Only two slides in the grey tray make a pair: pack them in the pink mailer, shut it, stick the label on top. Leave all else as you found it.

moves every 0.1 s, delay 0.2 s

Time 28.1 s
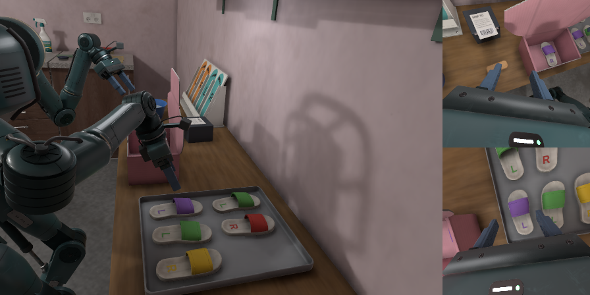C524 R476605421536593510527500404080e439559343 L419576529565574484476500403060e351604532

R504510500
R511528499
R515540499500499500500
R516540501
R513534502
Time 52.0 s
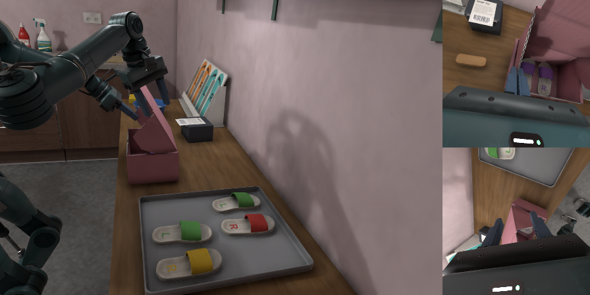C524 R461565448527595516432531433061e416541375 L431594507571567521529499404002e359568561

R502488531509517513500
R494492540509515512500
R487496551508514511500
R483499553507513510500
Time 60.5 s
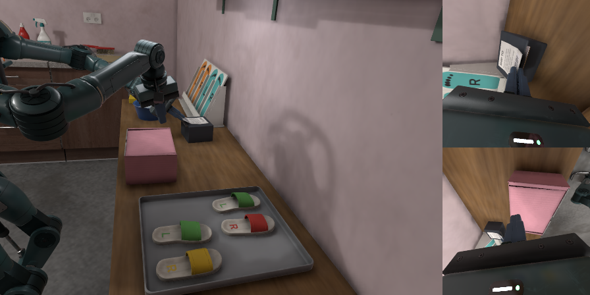C524 R460581465508594534414524455000e418551386 L467607554573562530443579476000e360555565

hold
L498485499
L496469497
L494462490501502500500
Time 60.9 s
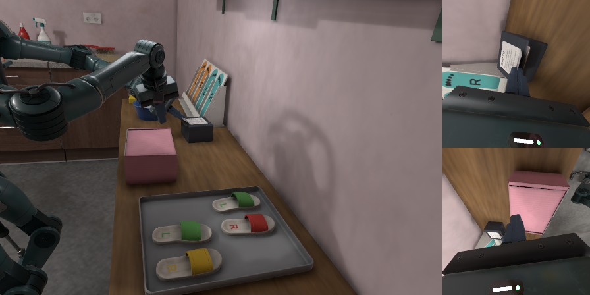C524 R460581465508594534414524455000e418551386 L467607554573561530444579476000e360555565

L492464480500503500500e498481505
L489468469500504500500
L486472459500505500500
L485477452500505500500
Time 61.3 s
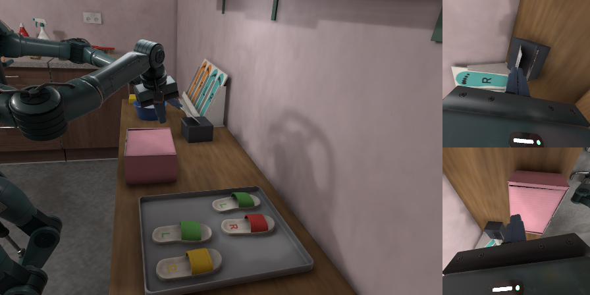C524 R460581465508594534414524455000e418551386 L464592549574561528443579478000e359548568

L485484448500505500500
L485492446500504501500
L485497444
L485500443500502500500
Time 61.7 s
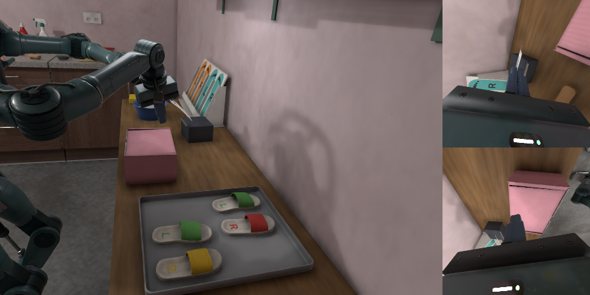C524 R460581465508594534414524455000e418551386 L457582529576561523441579482000e361545567

R500501502 L485502444500503500500e524500476
R497509512 L485504446
R494518523 L485507450499502500500
R494522529 L484515461
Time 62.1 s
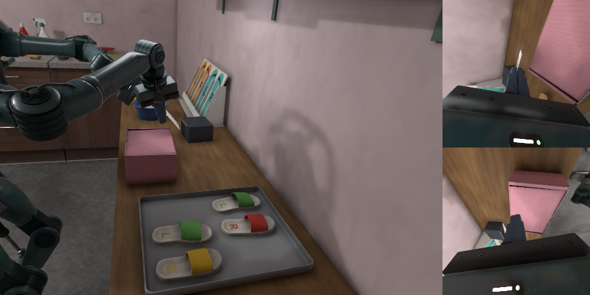C524 R460581465508594534414523455000e418551386 L451581507576562520440579484000e371545557

R494521529500501500500 L484522473
R494521526 L485527482
R495520522 L487528490
R496520518 L490526495
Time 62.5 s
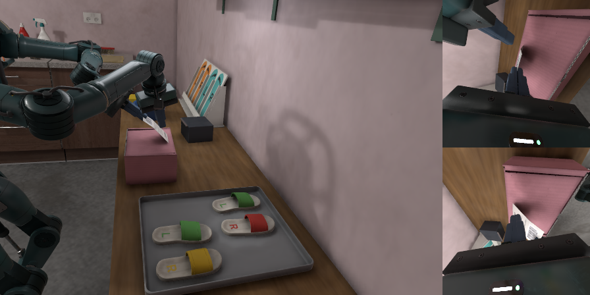C524 R458589475508594534414523456000e418554395 L444586488577561518440579485000e378549547

R497518514 L493521498
R498511508 L497512499
hold
hold
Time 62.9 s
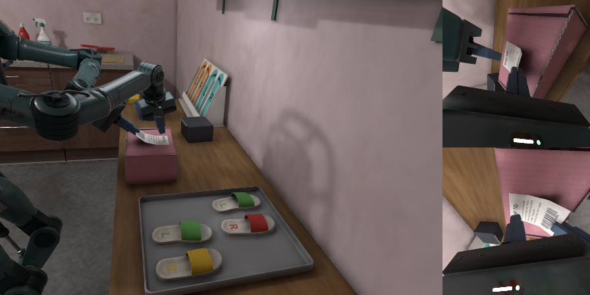C524 R457598485508594533413523456000e417558401 L438598484577561518440579486000e378556545

hold
hold
R501507499
R502514499
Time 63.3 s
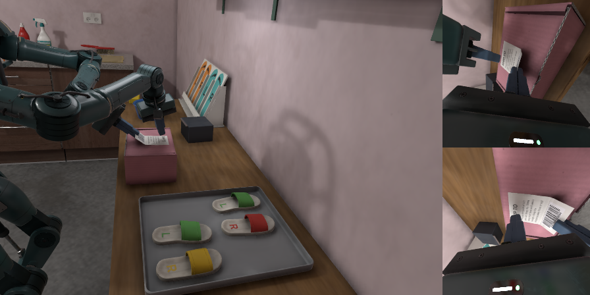C524 R456600486508594534413524456000e416558402 L438600484577561519440579486000e378556545

R501515499
R500510500 L500500500500501500513
R500506500
hold
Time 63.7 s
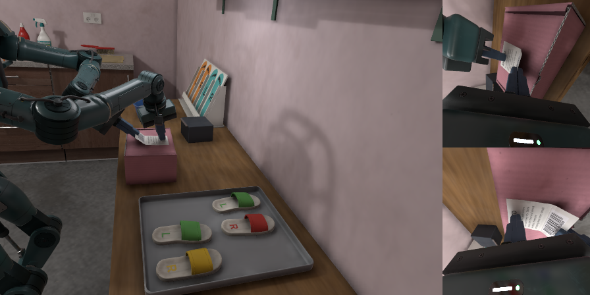C524 R457604486508594534413524456000e416560402 L438600484577561518440579486000e378556545

hold
hold
hold
hold
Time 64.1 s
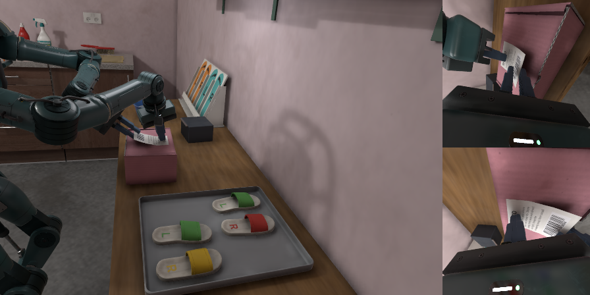C524 R457605486509594534413524456000e416560402 L438600483577561518440579486013e377556545

hold
hold
hold
L495495499
R500505500 L488488497
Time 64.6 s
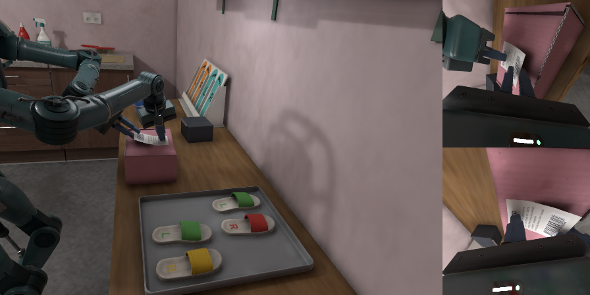C524 R457605486509594534413524456000e416560402 L438600483577561518440579486013e377556545

L482482496e503488499
R500504500 L478479495500500500506e506475498
R500499500 L475477498e505466501
R497493499 L474475503500500501521e502463502
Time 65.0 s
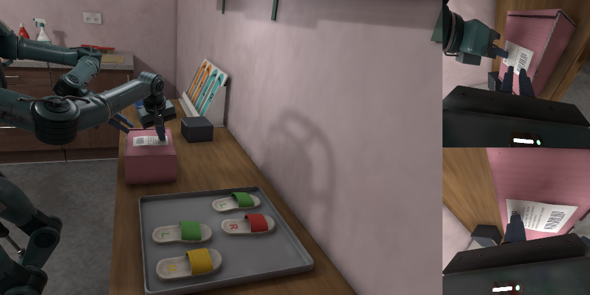C524 R457605486509594534413524456000e416560402 L432593482577561518440579486014e378554545

R484494496e501500488 L473474511e495470510
R473499492 L473473517501499500532
R478506494 L474473520500499500500
R491512498 L477477520
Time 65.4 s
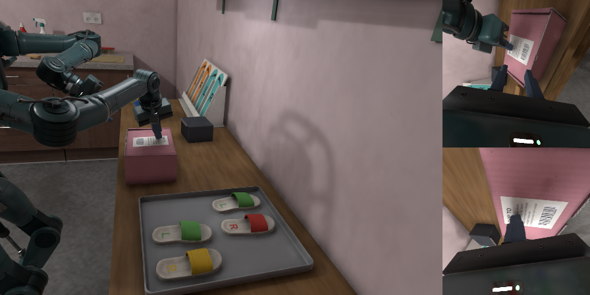C524 R452603485509594534413524456000e416560400 L420582485577561518440579486041e378539548

R498508500 L487486513
L496495504
hold
hold
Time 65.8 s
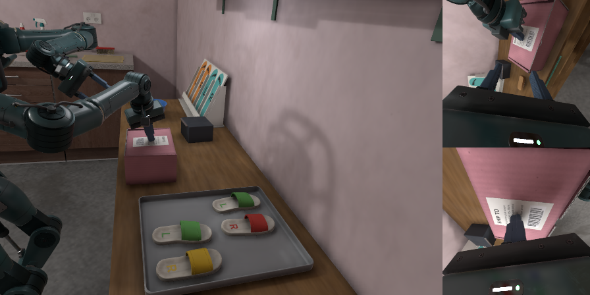C524 R448605484509594534413524456000e415562396 L412574491577562518440579485060e372534556

hold
R499504500
R499498500
R496493499
R483494496
R472500492
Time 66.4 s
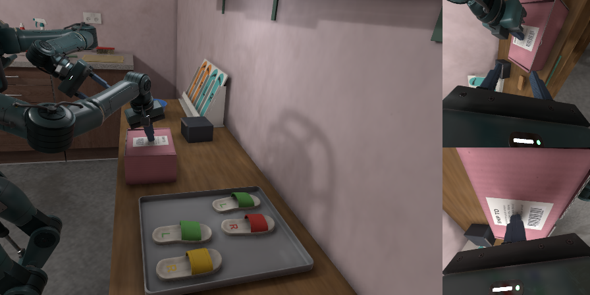C524 R448605483509594534413524456000e416562396 L412574491577562518440579485060e372534555

R478507494 L500500500
R491510498
R498508500
hold
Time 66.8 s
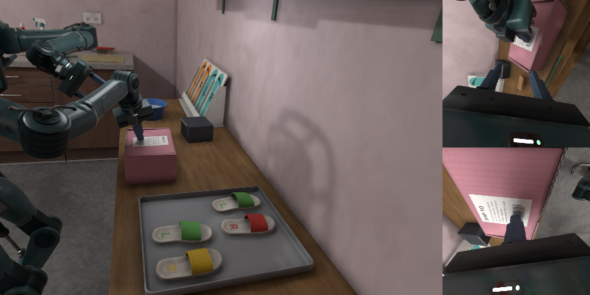C524 R439604481509594534413524456000e415564391 L412574491577562518440579485060e372534556

hold
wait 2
R499491494500500501510
R497477488500500501523
R496469482500500500500
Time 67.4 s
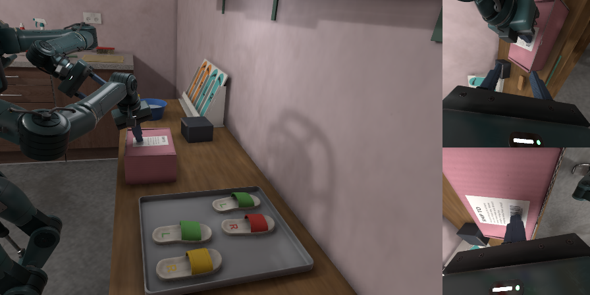C524 R438605481509594534413524456000e415564391 L412574491577562518440579485060e372534556

R494470476499500500532
R493471472
R493471468500500500533
R492472467
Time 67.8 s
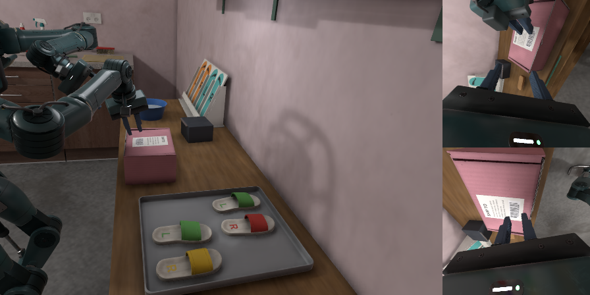C524 R436594474509594533413524457027e415560384 L412574491577562518440579485060e372534556

R492474469
R495484481
hold
hold
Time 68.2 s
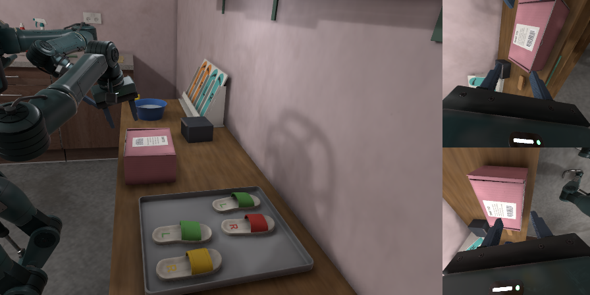C524 R432581460509594534413524457060e414555372 L412574491577562518440579485060e372534556

hold
hold
hold
hold
